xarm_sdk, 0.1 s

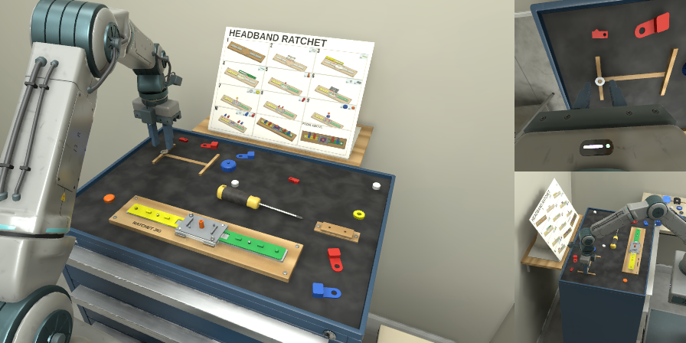R 626 226 39, 1 0 -100, 3 -100 0, 33. Base. Camera -39 -368 538, 74 35 -57, 43 -90 0
arm.set_servo_cartesian([625.7, 226.1, 38.7, 179.8, -0.4, 2.0])
arm.set_gripper_position(258)
base.move(0.0, 0.0, 0.0)

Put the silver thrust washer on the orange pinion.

arm.set_servo_cartesian([625.8, 226.4, 36.0, 179.8, -0.4, 2.1])
